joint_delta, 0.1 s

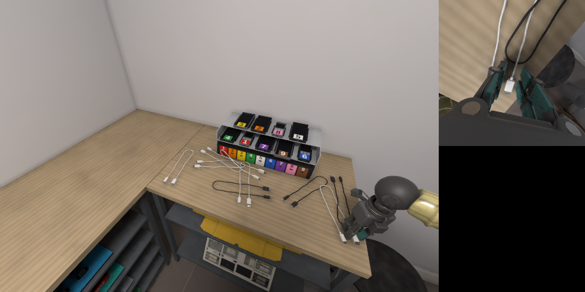R joints 142 95 29 134 -103 -82 -135, 481 -455 20, 9 -1 -100, -6 -100 0, 29. Torso joints 586. Base. Head 1 38. Camera 137 1 648, 79 1 -61, 2 -100 0

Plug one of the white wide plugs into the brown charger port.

R499501499501499501500490 B500500500
